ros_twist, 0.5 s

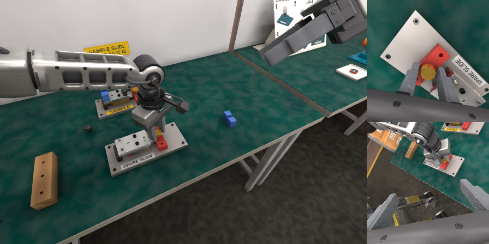R 387 -179 1152, 6 74 -67, 84 -40 -36, 110. L 470 38 872, 0 0 -100, -77 64 0, 31. Base. Camera 120 -8 1283, 68 -7 -73, -10 -100 0

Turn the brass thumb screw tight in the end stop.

right_twist: {linear: {x: 0.000, y: 0.000, z: 0.000}, angular: {x: 0.00, y: 0.00, z: 0.00}}
right_gripper: {position: 0.110}
left_twist: {linear: {x: 0.000, y: 0.001, z: 0.000}, angular: {x: 0.01, y: -0.01, z: 2.07}}
left_gripper: {position: 0.031}
cmd_vel: {linear: {x: 0.000, y: 0.000}, angular: {z: 0.000}}
